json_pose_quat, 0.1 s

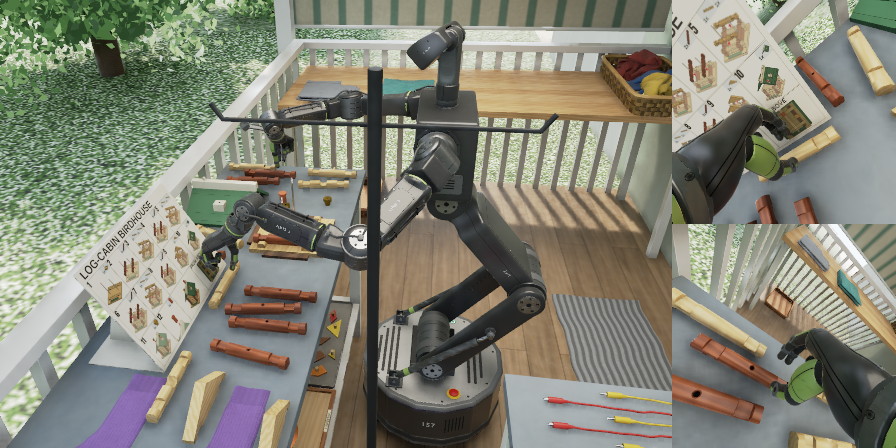R 612 -267 66, 0 1 -100, -2 -100 -1, 36, tips 15 21 124, 24 73 125, 6 72 125, -10 40 66, -22 39 60. L 596 397 69, 0 1 -100, -100 1 0, 36, tips 15 -21 124, 23 -73 125, 6 -72 126, -10 -40 66, -22 -39 59. Base. Camera 59 1535 942, 16 -83 -53, -98 -17 -3
{"right": {"position": [0.612, -0.267, 0.066], "rotation": [0.003, -1.000, 0.008, -0.001], "gripper": 0.036, "thumb": [0.015, 0.021, 0.124], "index": [0.024, 0.073, 0.125], "middle": [0.006, 0.072, 0.125], "ring": [-0.010, 0.040, 0.066], "little": [-0.022, 0.039, 0.060]}, "left": {"position": [0.596, 0.397, 0.069], "rotation": [0.002, -0.703, 0.711, 0.003], "gripper": 0.036, "thumb": [0.015, -0.021, 0.124], "index": [0.023, -0.073, 0.125], "middle": [0.006, -0.072, 0.126], "ring": [-0.010, -0.040, 0.066], "little": [-0.022, -0.039, 0.059]}, "base": [0.000, 0.000, 0.000]}

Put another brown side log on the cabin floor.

{"right": {"position": [0.613, -0.265, 0.063], "rotation": [0.002, -1.000, 0.003, -0.002], "gripper": 0.037, "ring": [-0.010, 0.040, 0.065], "little": [-0.021, 0.039, 0.060]}, "left": {"position": [0.596, 0.397, 0.068], "thumb": [0.016, -0.020, 0.124], "ring": [-0.010, -0.040, 0.065]}}
